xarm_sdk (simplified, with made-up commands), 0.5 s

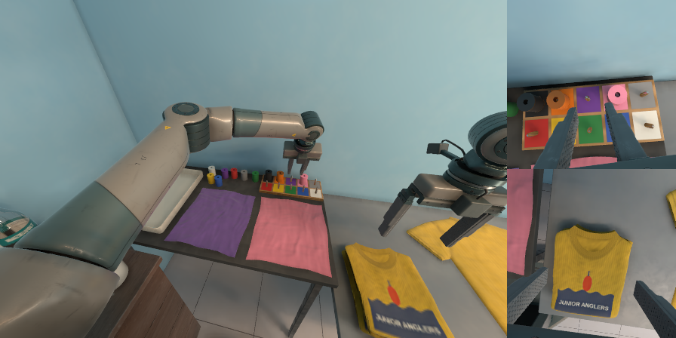R 457 -324 1009, 0 0 -100, 1 -100 0, 128. L 748 -45 951, 38 2 -92, 6 -100 0, 40. Base. Head 11 36. Camera 142 15 1382, 79 16 -58, 20 -98 0
right.set_servo_cartesian([456.5, -324.2, 1008.6, -179.8, 0.0, 0.5])
right.set_gripper_position(850)
left.set_servo_cartesian([747.7, -44.8, 951.0, -179.8, -22.6, 3.1])
left.set_gripper_position(268)
base.move(0.0, 0.0, 0.0)
head.move(11.4, 35.6)

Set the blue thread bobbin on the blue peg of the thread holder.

right.set_servo_cartesian([456.6, -324.3, 1008.5, -179.8, 0.0, 0.5])
left.set_servo_cartesian([726.7, 62.0, 951.7, -179.9, -22.4, 17.8])
base.move(0.1, 0.1, 0.0)
